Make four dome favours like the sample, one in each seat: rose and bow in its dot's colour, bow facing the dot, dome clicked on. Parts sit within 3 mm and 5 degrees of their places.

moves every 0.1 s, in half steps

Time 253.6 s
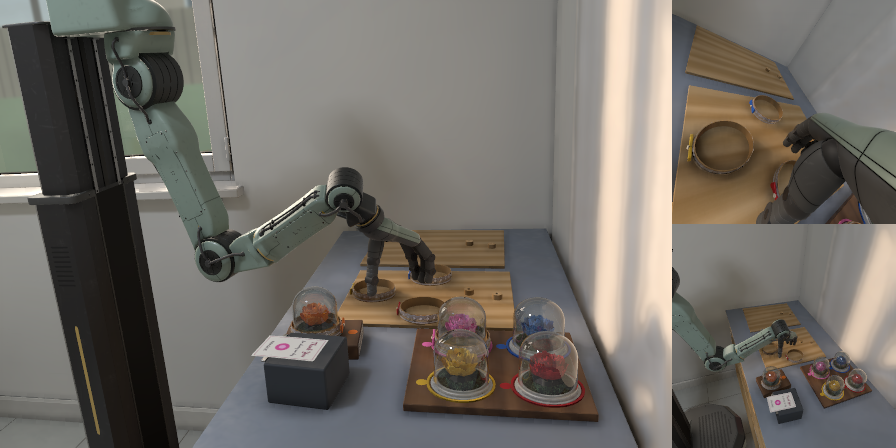C515 R522617554501600500585500553106t520494649i527619650m505618650r484619645e429598561

R457510590
R458510586
R462510577
R471506557
R483504535
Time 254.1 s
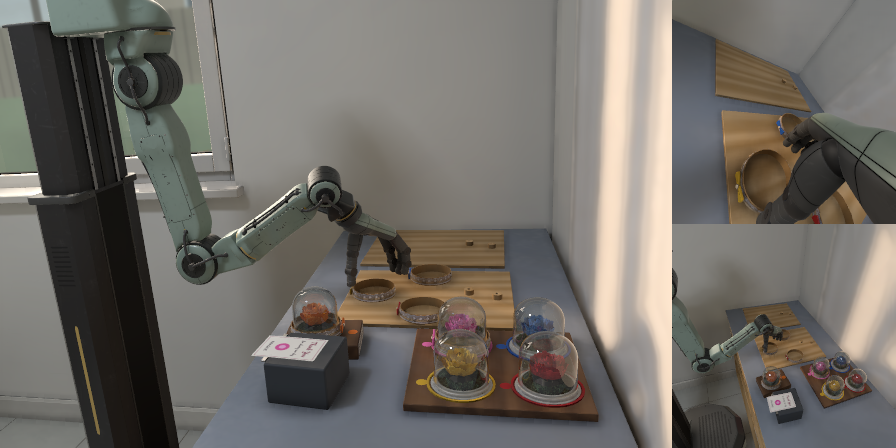C515 R512620573500600500585500553106t520494649i527619650m505618650r484619645e415602570

R494502515
hold
R500500500
hold
R498502500t500498500i500501500m500502500r500502500
R500510500t500495499i500504500m500505500r500505500
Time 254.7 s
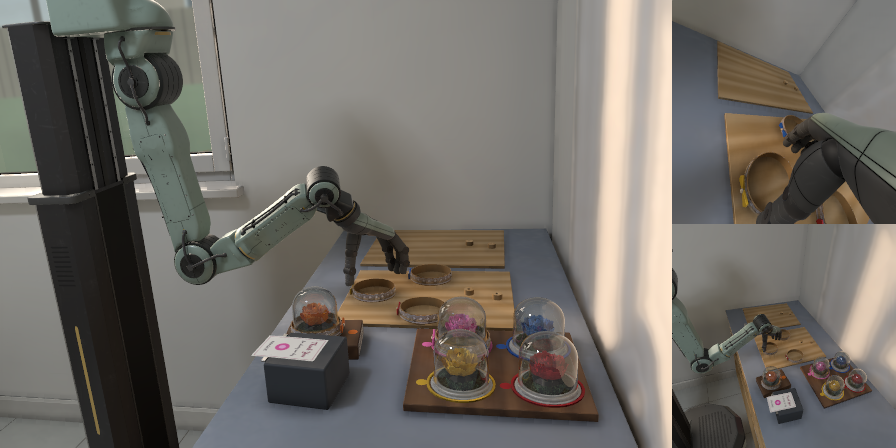C515 R511620575500600500585500553107t520493649i527619650m505619650r484619645e414603570

R500518500i500504500m500505500r500505500
R500524500
R500530500t500499500
R500528500
R500520500
